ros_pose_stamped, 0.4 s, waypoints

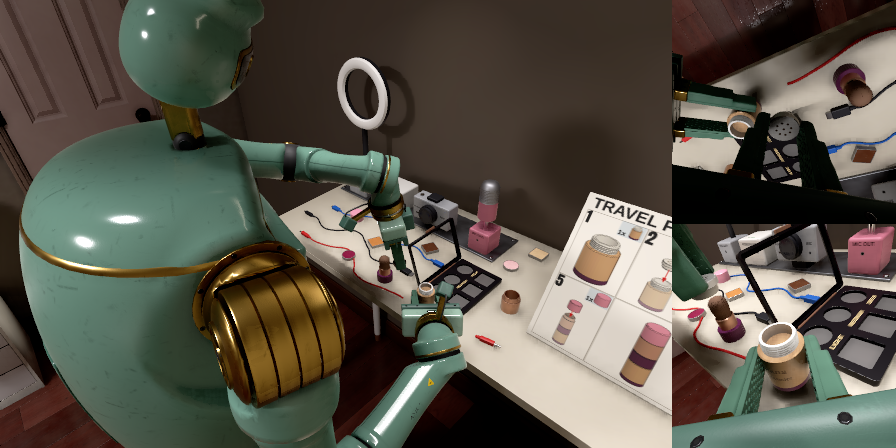R 446 15 52, 52 81 -27, 84 -54 0, 37. L 422 78 123, 15 -7 -99, 42 91 0, 26. Base. Camera 7 -514 704, 35 75 -56, 87 -48 -9
right_pose: {position: {x: 0.4462, y: 0.0145, z: 0.0517}, orientation: {x: -0.701, y: -0.382, z: -0.528, w: 0.291}}
right_gripper: {position: 0.0365}
left_pose: {position: {x: 0.4220, y: 0.0780, z: 0.1231}, orientation: {x: 0.214, y: 0.973, z: -0.017, w: 0.082}}
left_gripper: {position: 0.0262}
base: {forward: 0.0000, left: 0.0000, turn_left: 0.000}

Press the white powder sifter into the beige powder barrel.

right_pose: {position: {x: 0.4458, y: 0.0144, z: 0.0378}, orientation: {x: -0.701, y: -0.382, z: -0.527, w: 0.291}}
right_gripper: {position: 0.0000}
left_pose: {position: {x: 0.4447, y: 0.0188, z: 0.1001}, orientation: {x: 0.258, y: 0.962, z: -0.027, w: 0.086}}
left_gripper: {position: 0.0000}
base: {forward: 0.0002, left: -0.0001, turn_left: 0.000}
